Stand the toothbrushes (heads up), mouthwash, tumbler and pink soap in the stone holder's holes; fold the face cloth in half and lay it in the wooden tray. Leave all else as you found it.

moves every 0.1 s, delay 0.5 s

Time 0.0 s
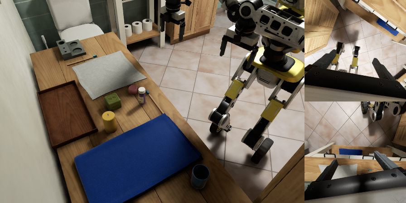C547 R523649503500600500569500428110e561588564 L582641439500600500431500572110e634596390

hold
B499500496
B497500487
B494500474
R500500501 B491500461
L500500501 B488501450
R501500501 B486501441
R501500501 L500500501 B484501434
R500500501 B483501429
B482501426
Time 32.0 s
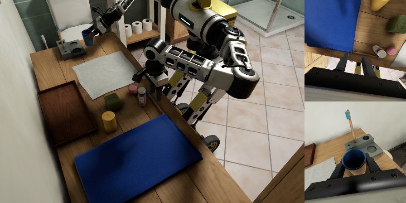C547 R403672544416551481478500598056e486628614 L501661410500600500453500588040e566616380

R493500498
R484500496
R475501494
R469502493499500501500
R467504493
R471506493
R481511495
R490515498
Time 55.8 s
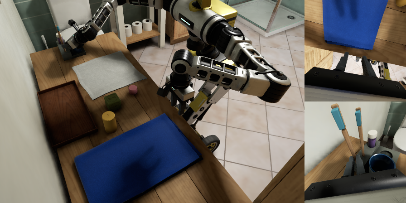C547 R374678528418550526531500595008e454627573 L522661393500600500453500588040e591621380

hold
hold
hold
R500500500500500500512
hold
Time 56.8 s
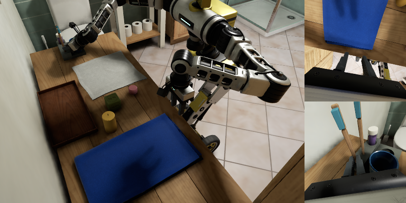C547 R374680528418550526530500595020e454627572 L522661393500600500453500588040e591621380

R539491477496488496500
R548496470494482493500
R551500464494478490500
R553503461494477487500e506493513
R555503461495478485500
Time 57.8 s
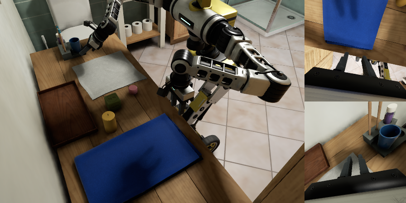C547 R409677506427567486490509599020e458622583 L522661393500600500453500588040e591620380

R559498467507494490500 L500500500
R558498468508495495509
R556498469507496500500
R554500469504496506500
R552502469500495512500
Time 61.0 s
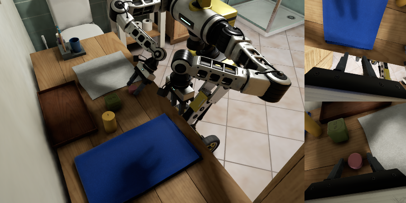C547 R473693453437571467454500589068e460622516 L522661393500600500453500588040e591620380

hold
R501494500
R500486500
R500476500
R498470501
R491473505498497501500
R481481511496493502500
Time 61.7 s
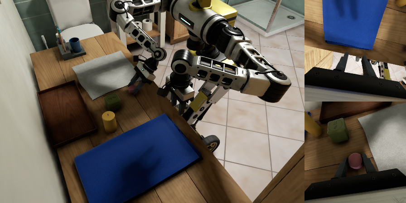C547 R473692453437571467454500589042e460622516 L522661393500600500453500588040e591620380

R468493521492488503500
R460503530489485504500
R459508537488484505500
R462508541488485505500
R465507545489488505500
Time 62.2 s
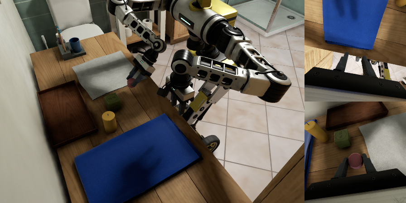C547 R469679456438569462449502586042e456613525 L522661393500600500453500588040e591620380

R467506548490490504500
R469505550491491504500
R469504552493493503500e547524573 Le500499500
R470503555495496502500
R471501556496498502500
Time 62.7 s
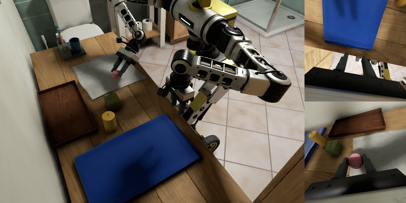C547 R449681474447554435429512569042e454619573 L522661393500600500453500588040e591620380

R475500550499500500500
R477500544501502498500
R478499539501503498500
R480499536502504498500
R480498533503505497500
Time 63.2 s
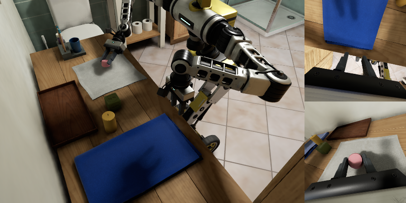C547 R431684506453540422419516557042e478628609 L522661393500600500453500588040e591620380

R479498534505505496500
R473498540508508495500
R466497547510511494500
R461496550512513493500
R458496549514515494500
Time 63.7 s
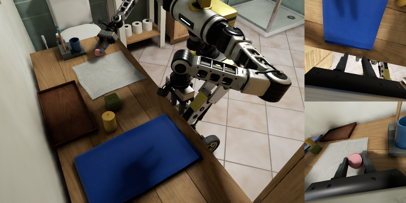C547 R419683527450544425423518562042e490628617 L522661393500600500453500588040e591620380

R460497542514515496500
R465497534512514498500
R475497522509510500500
R485498511505506501500
R493499504502503501500
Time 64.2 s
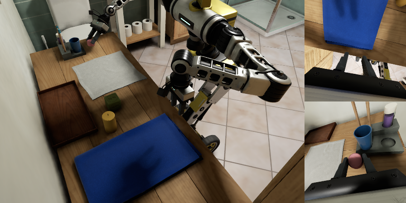C547 R400682553443564448440511579042e490625617 L522661393500600500453500588040e591620380

hold
hold
hold
hold
hold
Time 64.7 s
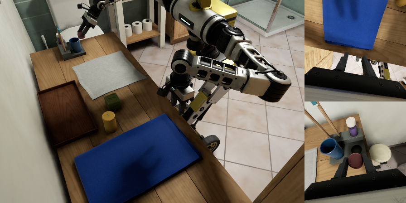C547 R388681564437571467454500589042e486627614 L522661393500600500453500588040e591620380

hold
R493500496
R485501492
R477503488
R474506486
R480512489
R488517494
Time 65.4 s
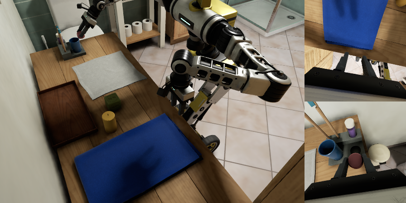C547 R386681562437570467454500589042e485627614 L522661393500600500453500588040e591620380

R495517498
R499514500
R501509500
R500505500
R500502500
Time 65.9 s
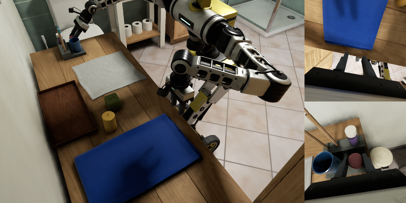C547 R376686557437570467454500589042e475633606 L522661393500600500453500588040e591620380

hold
hold
hold
R500500500
R500500500500500500514 L497501503501498500500
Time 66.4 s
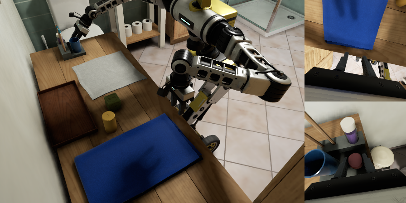C547 R376690557437570467454500589042e474634605 L522661393500600500453500588040e591620380

L491502509501494499500
R503496501 L482505519502489499500
R509490505 L473507529502483498500
R520487506503496498500 L467508535502478498500
R534489503508489494500 L464509538502476498500
R542495495513482492500 L463510540502475499500e451494506
R542502487516475491500 L462510540501474499500e452494509
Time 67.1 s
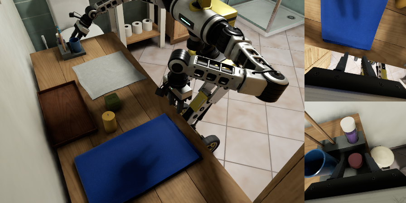C547 R377690557437570467454500589056e475634605 L517662397501600502445499584040e586620379

R539505479516470491493 L462509540500474499500e451496513
R536504474515467492500 L463510540500474499500e452497517
R533501471515466493489 L463509541500474500500
R530498469514466493500 L463509541500474500500
R526495468514467493496 L463510540499473500500
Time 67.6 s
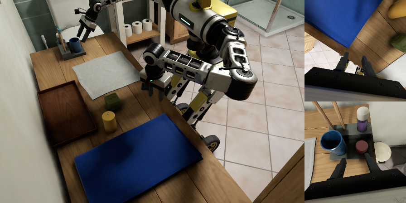C547 R397686555457584467428490569056e481629611 L496668420504600506412501547040e559617381

R522493468514467494500 L463510540498472500500
R519490468514467495500e473499470 L463509541498472500500
R516489468514467496500 L464509541497473501500
R513489471513470498500 L467509537497475501500
R509491477512474499500 L472508531497478501500
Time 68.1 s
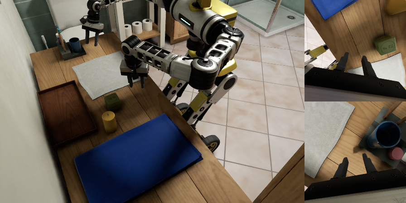C547 R413685539488596475401490510040e473631604 L476673443503600506400503498040e533616394

R505492484509481500500 L480505523498483501500
R503495490505489501500 L487503514498490501500
R502498495502494501500 L493502506499495501500
hold
R500500499 L499500500
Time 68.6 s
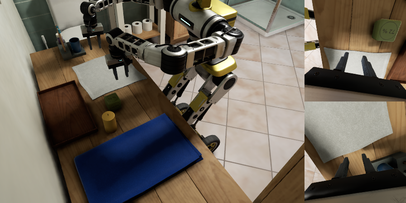C547 R420680524501600497411499454040e460631587 L458678464501600501412502453040e514618415

hold
hold
R500507499 L500506499
R500514498 L500514499
R500522498 L500522498
